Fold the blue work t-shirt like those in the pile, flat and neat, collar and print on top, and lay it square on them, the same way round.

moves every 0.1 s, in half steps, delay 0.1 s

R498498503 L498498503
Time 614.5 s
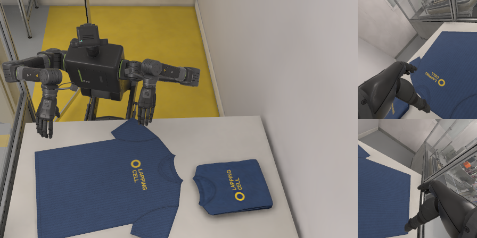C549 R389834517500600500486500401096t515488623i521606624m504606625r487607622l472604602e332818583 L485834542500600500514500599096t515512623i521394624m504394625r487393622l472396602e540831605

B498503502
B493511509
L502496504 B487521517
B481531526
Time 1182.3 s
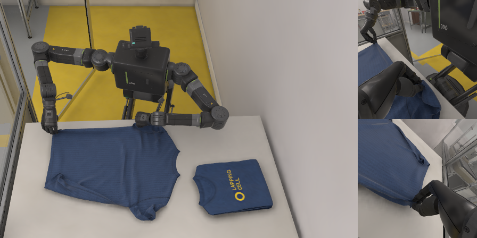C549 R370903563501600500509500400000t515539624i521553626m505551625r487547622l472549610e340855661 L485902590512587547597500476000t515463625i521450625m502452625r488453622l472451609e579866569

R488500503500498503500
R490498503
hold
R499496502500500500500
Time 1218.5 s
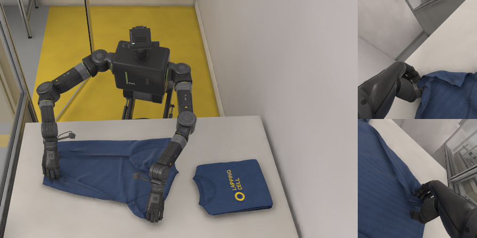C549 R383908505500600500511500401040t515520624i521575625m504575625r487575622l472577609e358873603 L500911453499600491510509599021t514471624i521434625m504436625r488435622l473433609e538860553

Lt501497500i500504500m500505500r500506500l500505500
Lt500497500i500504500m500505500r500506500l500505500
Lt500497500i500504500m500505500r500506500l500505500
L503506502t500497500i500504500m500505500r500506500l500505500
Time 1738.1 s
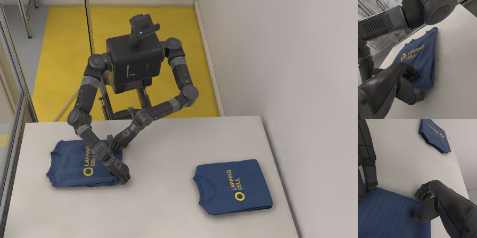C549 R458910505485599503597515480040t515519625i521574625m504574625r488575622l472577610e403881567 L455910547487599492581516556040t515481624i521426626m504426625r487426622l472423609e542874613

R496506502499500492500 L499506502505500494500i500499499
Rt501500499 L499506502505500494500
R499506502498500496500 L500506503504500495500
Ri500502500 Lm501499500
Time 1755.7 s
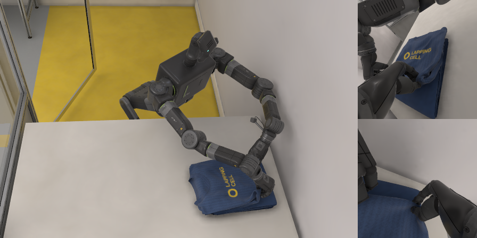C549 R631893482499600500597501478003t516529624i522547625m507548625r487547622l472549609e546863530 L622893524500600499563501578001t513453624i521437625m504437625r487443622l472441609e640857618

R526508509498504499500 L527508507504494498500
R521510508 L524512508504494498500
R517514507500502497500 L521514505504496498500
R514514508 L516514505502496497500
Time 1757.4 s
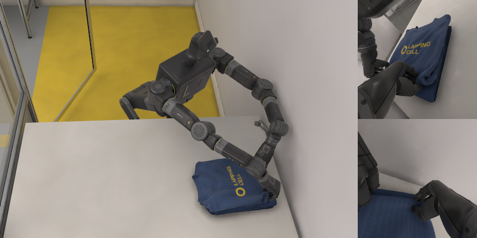C549 R640899483501600499597499474016t515531624i521559626m504563627r487562622l470565611e557856539 L632899525503600504558495581013t515462624i521434625m504433625r487432622l472432610e640859618

Rt500487500i499512499m500507498r501508499l502507499 Lt500516499i500491500m500492500r500495500l500494500
Rt500491500i499506500m500502500 Lt500506500i500494500m500495500
Ri500502500
Rt499497500
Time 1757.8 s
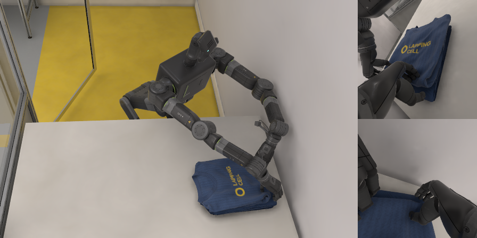C549 R640899484501600499597498474044t515515624i521575625m504575625r487575621l472577610e557855539 L632899526503600504558495581043t515482624i521423625m504423625r487426622l472424610e641859618

Rt499500500 Lm500500501
Rt499501500 Li500500501
Rt500502500 Lm500501500
Rt500502500 Li499501500m500501500
Rt500503500 Li499501500m500501500
Li500501500m500501500
Rt500503500 Li500501500m500501500
Li500501500m500501500
Rt499502500 Li500501500
Rt499502500 Li500501500m500501500
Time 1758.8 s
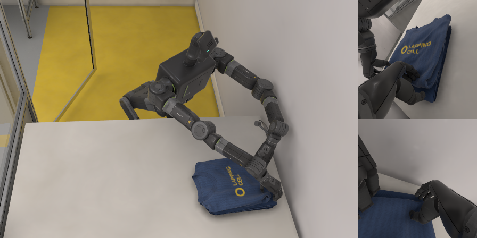C549 R640899483501600499597499474041t515519624i521574625m504575626r487575621l472577610e557855539 L632899525503600504558495581041t515481624i521425626m504425625r487425622l472424610e640859618

hold
R495496506 L500496503
R495492506 L500492503i501501500
R494484505 L498484503
R494476505500502497500 L498476503
R493468507t501499500 L496468505499500502500
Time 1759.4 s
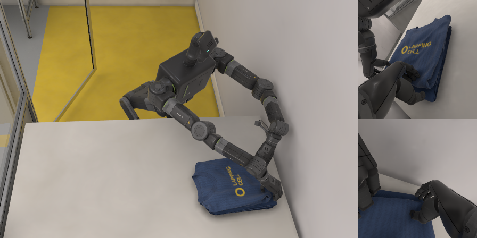C549 R640898483501600499597499474039t514520624i521574625m504575626r487575621l472577610e557855539 L632898525503600504558495581040t515481624i521426626m504426625r487425622l472424610e640858618

R488466506500502497500 L495464504e498478499
R488458506500502497500 L494460505499500502500i499500500
R486458505499502494500 L495456506496498502500
R484456505499504494500 L491456509
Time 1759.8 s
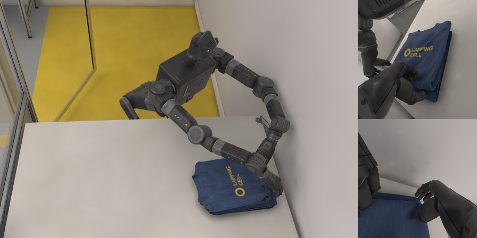C549 R639892484503600499596497473040t515519624i521574625m504575626r487575621l472577610e552859535 L631892526502600504558496581040t515481624i521426626m504426625r487425622l472424610e641854618

R478456506497506493500 L487456511495498504500
R471456509499506492500 L483456513495498504500
R465456507499504492500 L482458514494498505500
R465460507497504493500 L479460515495498504500
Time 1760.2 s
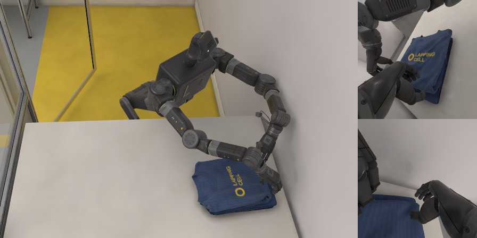C549 R635883484508600497595491470040t515519624i521574625m504575626r487575621l472577610e546863530 L629883527500600500557500582040t515481624i521426626m504426625r487425622l472424610e643852621

R468464507497504493500 L481462516495498504500
R476472510498504496500e471506486 L491468516
R484478508500504497500e478500489 L499476514496498502500
R496486509e487498493 L505484514
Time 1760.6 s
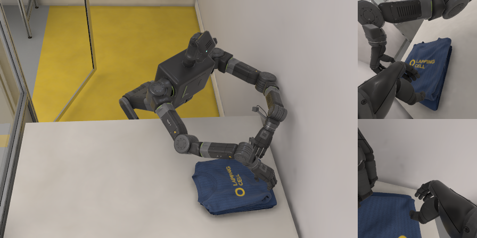C549 R627876484513599495593486467040t515519624i521574625m504575626r487575621l472577610e538866526 L623877528498600497556503583040t515481624i521426626m504426625r487425622l472424610e645850623

R509504504499500502500e504500501 L511502505500500500500 B500500500
L515504503
hold
hold
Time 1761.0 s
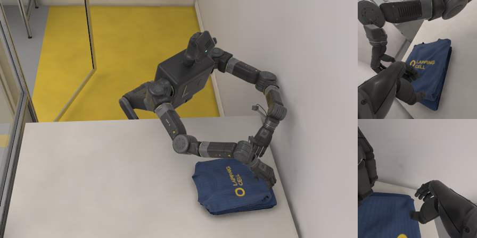C549 R628875485513599495593486467040t515519624i521574625m504575626r487575621l472577610e538866526 L623876529499600497557503582040t515481624i521426626m504426625r487425622l472424610e645850623

hold
L502498504500500500500 B499498500
B492491500
R500496503 B482479500
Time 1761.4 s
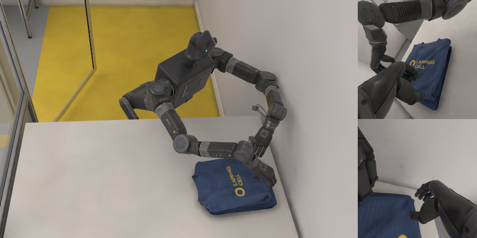C549 R628876485513599495593486466040t515519624i521574625m504575626r487575621l472577610e537866526 L623876529499600497557503582040t515481624i521426626m504426625r487425622l472424610e644850623

B474468499
B469462499
B469463499
B475470499
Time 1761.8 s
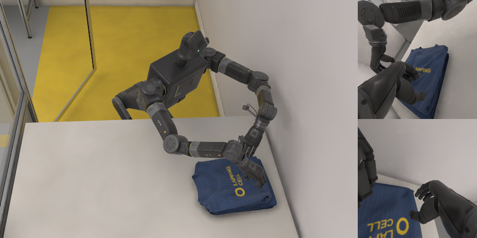C549 R612875484513599494593486466040t515519624i521574625m504575626r487575621l472577610e521867524 L607876528498600497557503582040t515481624i521426626m504426625r487425622l472424610e629849622

B485482500
hold
hold
hold
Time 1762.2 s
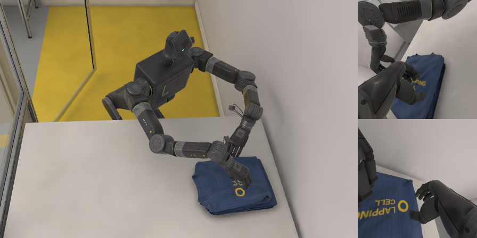C549 R600876483513599495593486466040t515519624i521574625m504575626r487575621l472577610e510866524 L595876527499600498557503582040t515481624i521426626m504426625r487425622l472424610e617850621

hold
hold
hold
hold
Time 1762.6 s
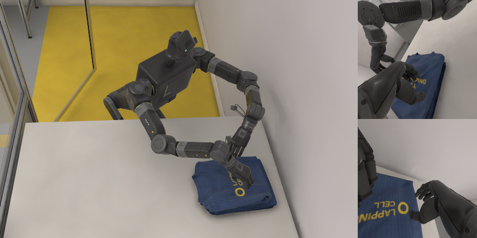C549 R601876483513599495593486466040t515519624i521574625m504575626r487575621l472577610e510866524 L596876527499600497557503582040t515481624i521426626m504426625r487425622l472424610e618849621

hold
hold
hold
hold
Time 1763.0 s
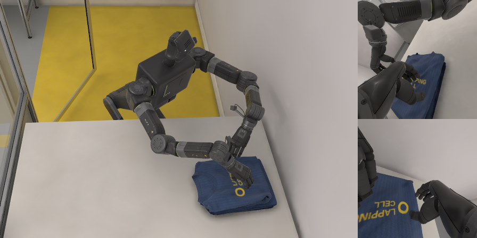C549 R601876483513599495593486466040t515519624i521574625m504575626r487575621l472577610e510866524 L596876527498600497557503582040t515481624i521426626m504426625r487425622l472424610e617849621

Rt502501500i500502500
Rt523513499i501512501m500509502r500503501
Rt546533489i503540493m500532502r499519502l498507499
Rt549552472i505556480m500552494r497542495l495518496
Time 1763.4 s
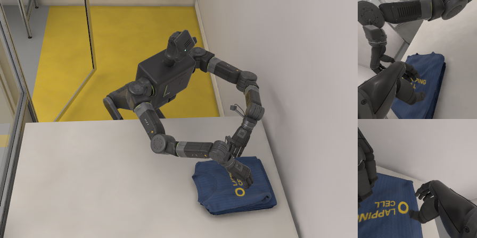C549 R601876483513599495593486466041t522522625i521579626m504577626r487576622l472577610e510866524 L596876527499600497557503582040t515481624i521426626m504426625r487425622l472424610e617849621

Rt525562458i505550474m500562477r496556482l490535485
Rt495554460m501539481r497542480l491535480
Rt486532476m501518488l495522485
Rt489513490i500503496m500508492r499510491
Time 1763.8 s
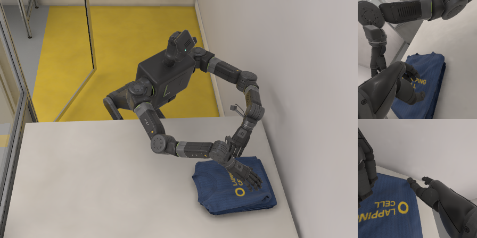C549 R601876483513599495593486466037t569590584i527640602m504644611r483633608l463611596e510866524 L596876527499600497557503582040t515481624i521426626m504426625r487425622l472424610e617849621

Rt493504499i500503496m500507493r499506494l499505494
Ri500502498m500505495r499505495
Ri500501499e489482492
Rt499501499e479466485
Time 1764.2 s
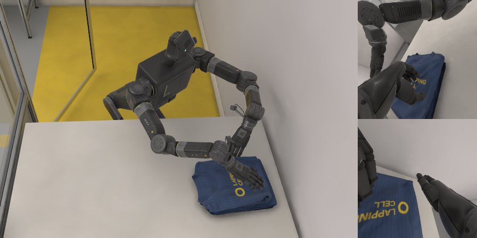C549 R601876483513599495593486466030t556603575i527644597m504654602r482643599l461622586e510866524 L596876527499600497557503582040t515481624i521426626m504426625r487425622l472424610e617849621

Re475458484
Ri500499500e477460488
Re480460490
Ri500499500e483458493
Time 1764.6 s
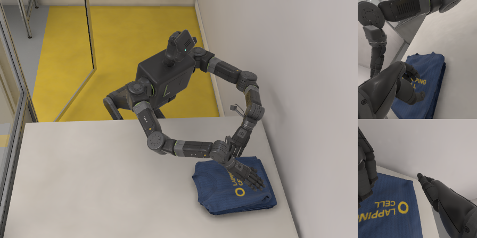C549 R601876483513599494593486467028t556604574i527641600m504654602r482645597l460623585e505859521 L596876527499600497557503582040t515481624i521426626m504426625r487425622l472424610e617849621

Ri500504495e486456495
Re490456497
Re490458500
Re490458503
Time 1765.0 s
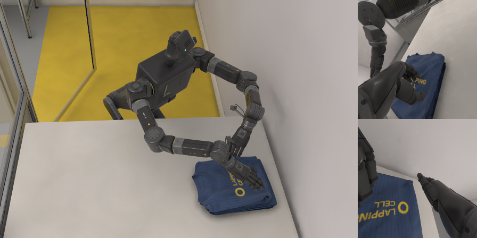C549 R601876483513599495593486467028t556604574i526640601m504654602r482645597l460623585e501851520 L596876527498600497557503582040t515481624i521426626m504426625r487425622l472424610e617849621

Ri500499500e498460503
Ri501503496e501460506
Re501458508
Re505456511
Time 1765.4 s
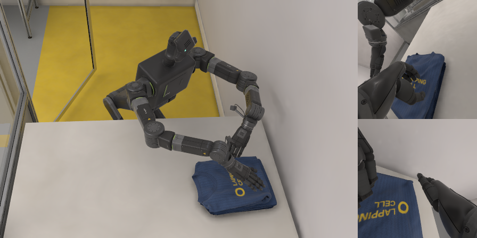C549 R601876483513599495593486466027t556604574i526639603m504654602r482645597l460623585e499842520 L596876527498600498557503582040t515481624i521426626m504426625r487425622l472424610e617850621

Re508456513
R499498504e508464513
Ri500499500e509466514
Ri500503496e513464517
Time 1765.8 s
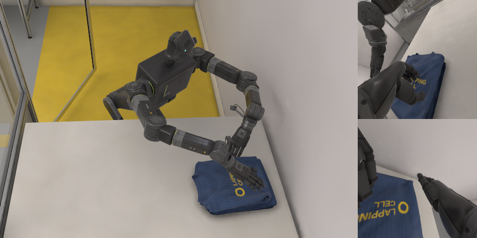C549 R601876483513599495593486466028t556604574i527641600m504654602r482645597l460623585e499833522 L596876527499600497557503582040t515481624i521426626m504426625r487425622l472424610e617850621

Re514470518 Le498498496
hold
hold
Ri500499500
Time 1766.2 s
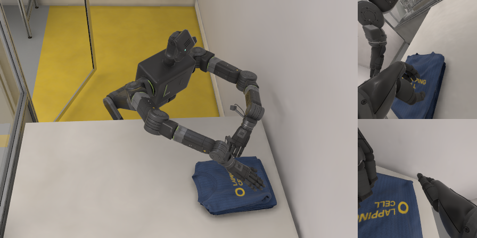C549 R601876483513599495593486466028t556604574i526641600m504654602r482645597l460623585e500827525 L596876528499600498557503582040t515481624i521426626m504426625r487425622l472424610e617849621

Ri500503496
hold
hold
L500492507
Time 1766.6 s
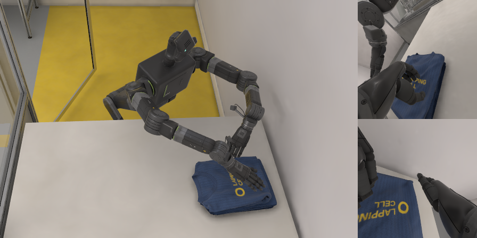C549 R601876483513599495593486466028t556604574i526640601m504654602r482645597l460623585e500827525 L596876527499600497557503582040t515481624i521426626m504426625r487425622l472424610e617849621

Ri500499500 L498484513
Ri501502497 L496470522497500500500
Ri501503496 L494460528496500502500
L494450533495498504500
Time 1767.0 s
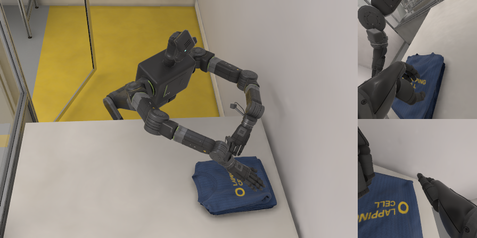C549 R601876483513599495593486466027t556604574i526639602m504654602r482645597l460623585e500827525 L596874529498600497557503582040t515481624i521426626m504426625r487425622l472424610e619848623

L493446534
R503500502 L489444532498500503500
R506504502500502497500 L488444531498500503500
R512508504498502496500i500503496 L486444527496500502500
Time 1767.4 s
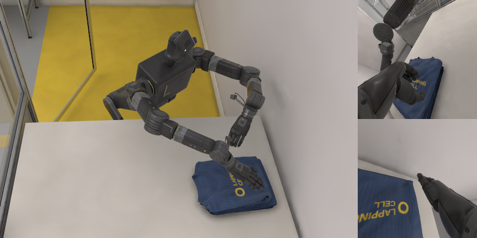C549 R601876483513599495593486466028t556604574i527640601m504654602r482645597l460623585e501827525 L594863535496600494556507583040t515481624i521426626m504426625r487425622l472424610e621845628

R514510505498504496500 L484442525496500502500
R520514507496504495500 L481440523496500502500
R523518506497506493500 L481440523498500503500
R525524506496506492500 L480442520498500503500e495470504
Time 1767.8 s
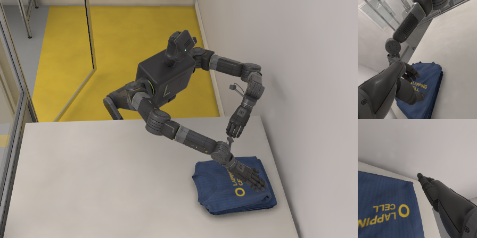C549 R604878484516599493592483464028t556604574i526640601m504654602r482645597l460623585e502828525 L591852540495600491556510582040t515481624i521426626m504426625r487425622l472424610e622841630

R530528507497506490500e520522500 L477442518e493468507
R530530509495506489500e518528498 L475446517496500502500
R530536509495508489500e520530500 L478452514
R530536509494510488500e524520505 L482458512
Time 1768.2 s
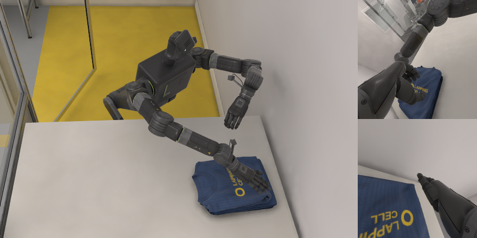C549 R610884484521597490589477461028t556604574i526640601m504654602r482645597l460623585e506831526 L587841543493599490555512582040t515481624i521426626m504426625r487425622l472424610e621835632

R529538511495510489500e527520507 L483466510499500502500
R526540512495508489500e524520508 L488476506
R525538513495508489500e524520508 L492480504
R521542515494508491500e524522508 L495488504
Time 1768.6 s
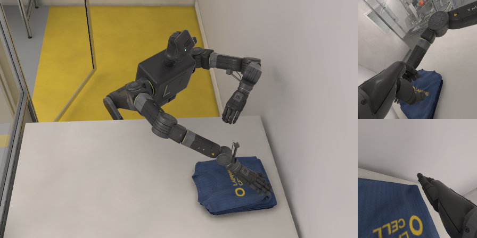C549 R617892486527595486584469456028t556604574i526640601m504654602r482645597l460623585e510834527 L584835545493599489555514582040t515481624i521426626m504426625r487425622l472424610e620831632

R518542516496508492500e522530504 L495494504
R518542516496508492500e516542499
R515540513497508493500e509554494 L499498502
R513534512496506495500
